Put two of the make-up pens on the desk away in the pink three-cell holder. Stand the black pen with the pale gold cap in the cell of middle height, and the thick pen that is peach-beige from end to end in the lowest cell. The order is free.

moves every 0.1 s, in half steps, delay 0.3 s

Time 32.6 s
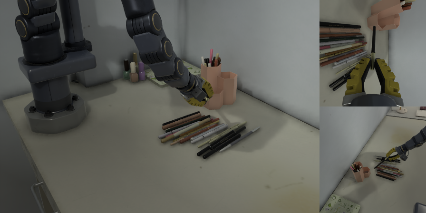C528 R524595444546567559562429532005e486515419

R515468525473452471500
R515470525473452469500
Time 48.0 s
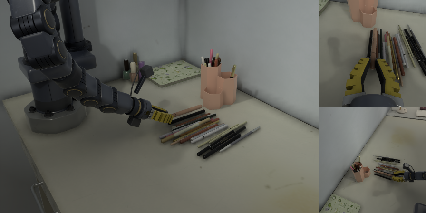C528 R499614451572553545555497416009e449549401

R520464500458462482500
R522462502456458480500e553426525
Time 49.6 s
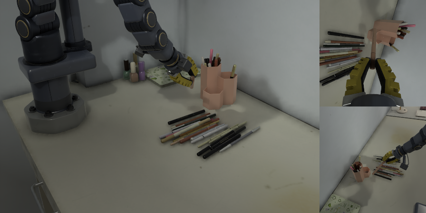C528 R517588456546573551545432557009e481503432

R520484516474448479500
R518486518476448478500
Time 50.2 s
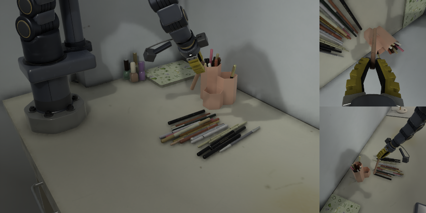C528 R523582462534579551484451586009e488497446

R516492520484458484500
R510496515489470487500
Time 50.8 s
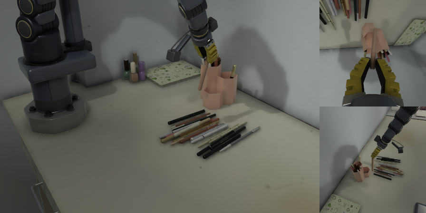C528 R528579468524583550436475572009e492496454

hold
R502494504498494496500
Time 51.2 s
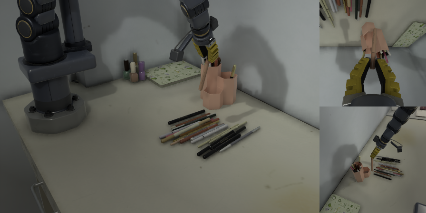C528 R529579469524583551435475572009e492496454

R516482520489464487500
R519490526486458483500
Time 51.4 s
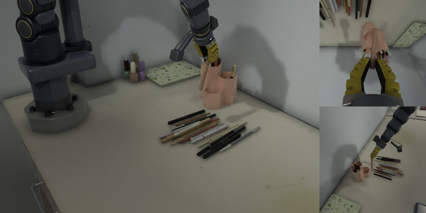C528 R529578469524583550432477570009e492495455

R519502526488458483500
R517518524490462485500
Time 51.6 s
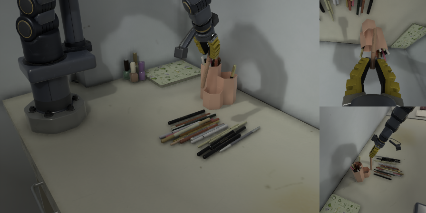C528 R531576472521584550421485559009e492494458

R514532521491470487500
R510548515491482493500e522534518
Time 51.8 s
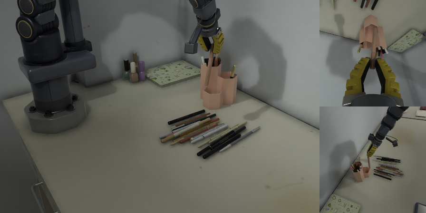C528 R533576474519585549414491549009e494495460

R505558512490492497500
R501556510488498501500
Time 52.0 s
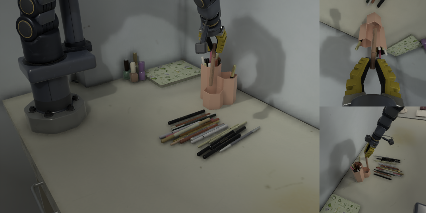C528 R534578477517586549407497537009e497498462

R501544512488500501500
R503530508490500501500
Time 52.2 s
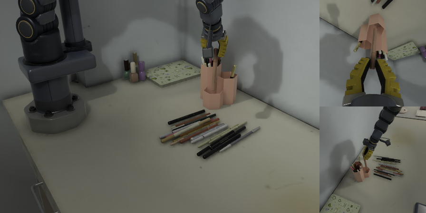C528 R535584478516587547405500532009e499502464

R501516506494500501500
R498506502
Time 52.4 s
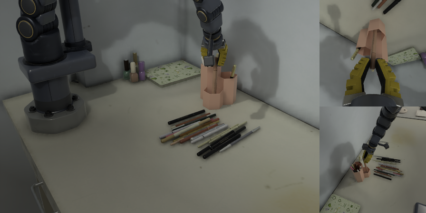C528 R535591480515589542405502531009e501505467

hold
R500500500
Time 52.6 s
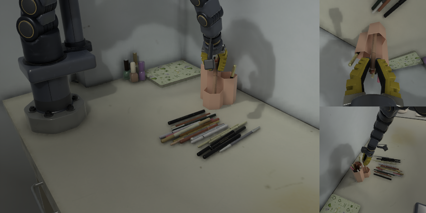C528 R536593480515590540405502531009e501506468

hold
R500500500500500500513
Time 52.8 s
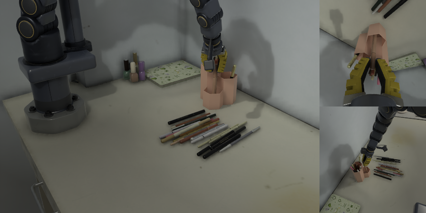C528 R535593481515591540405502531009e501506468

hold
hold
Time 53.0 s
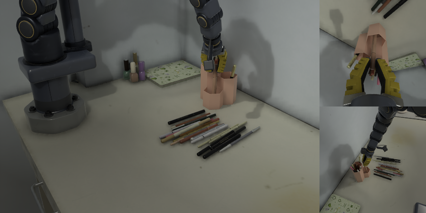C528 R535593481515591540405502531009e501506468

R500502500
hold
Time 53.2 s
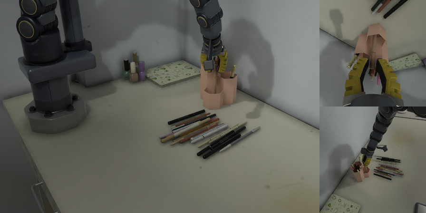C528 R535593481515591540405502531021e501506468

R500500500
R500498500
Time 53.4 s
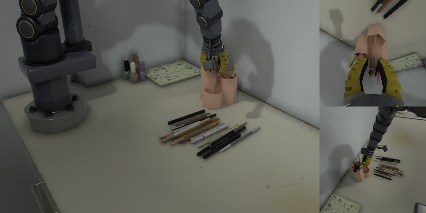C528 R535593481515591540405502531021e501506468

R498490496
R495480490500500500509
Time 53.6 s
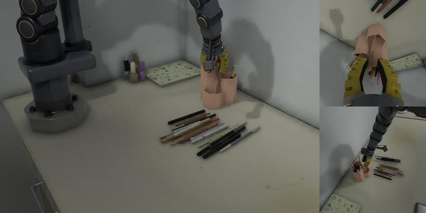C528 R535593481515591540405502531021e501507468

R494466483
R492454477500500500533
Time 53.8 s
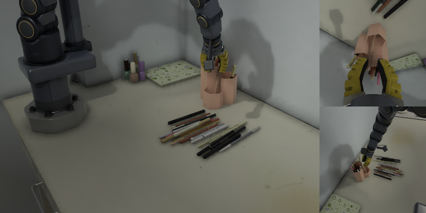C528 R535592480515591540405502531021e501506468

R491444475
R492436477500500500539
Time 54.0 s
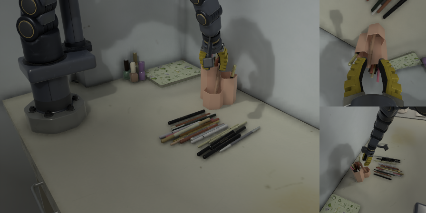C528 R534589479515591540405502531031e499503467

R492430481
R494432484
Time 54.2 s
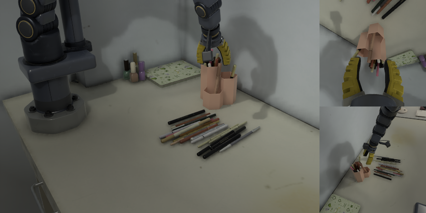C528 R534583476515591539405502531059e497499466

R495446488
R497460492
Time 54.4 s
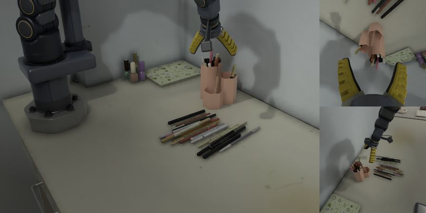C528 R533575474516591539405503531087e493494466

R498480496
hold
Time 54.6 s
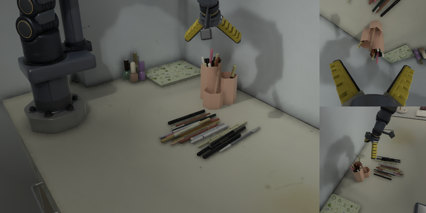C528 R532569472515591539405503531088e491490466

R500500500
hold
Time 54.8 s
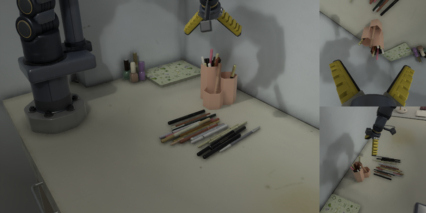C528 R532566472515591539405503531088e489488466

hold
hold
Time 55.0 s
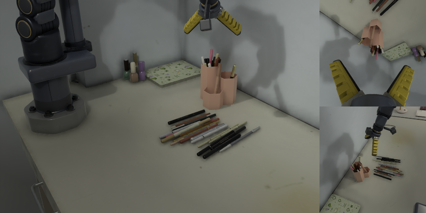C528 R532566472515591539405502531088e490488466

hold
hold
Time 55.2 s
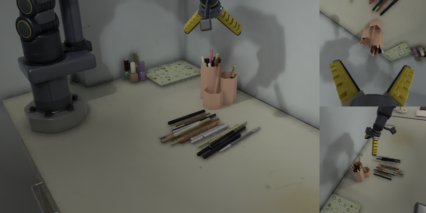C528 R532566472515591540405502531088e490488466

hold
hold
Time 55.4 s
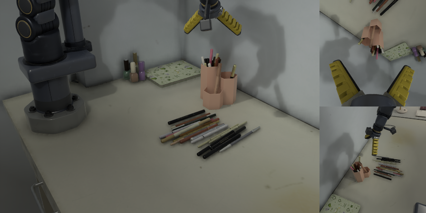C528 R532566472515591540405502531088e490488466

hold
hold
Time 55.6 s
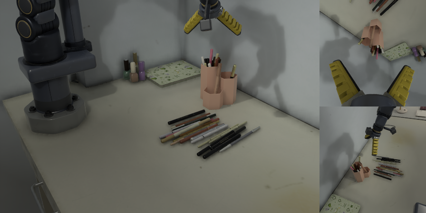C528 R532566472515591540405502531088e490488466

done
